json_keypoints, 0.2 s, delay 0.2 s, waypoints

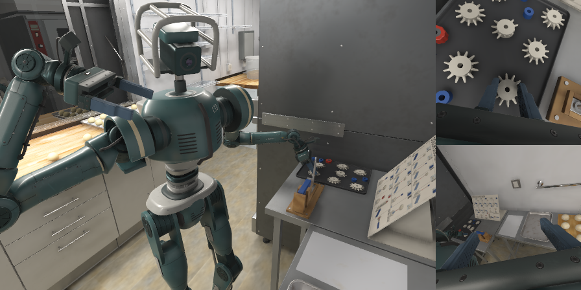R 230 -243 553, 67 64 -37, 67 -74 -8, 110. L 225 607 26, 49 24 -83, 45 -89 1, 34. Base. Camera 721 -463 677, -68 60 -41, 68 73 -5
{"right": {"points": [149.7, -320.4, 597.2, 186.8, -194.9, 558.5, 273.5, -291.2, 547.5]}, "left": {"points": [165.3, 577.6, 126.0, 236.7, 582.8, 26.0, 212.4, 630.7, 25.5]}, "base": [0.0, 0.0, 0.000]}

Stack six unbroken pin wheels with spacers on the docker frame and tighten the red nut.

{"right": {"points": [149.7, -320.3, 597.0, 186.8, -194.8, 558.3, 273.4, -291.1, 547.3]}, "left": {"points": [166.0, 563.6, 186.1, 229.7, 583.6, 85.9, 220.6, 601.5, 85.7]}}
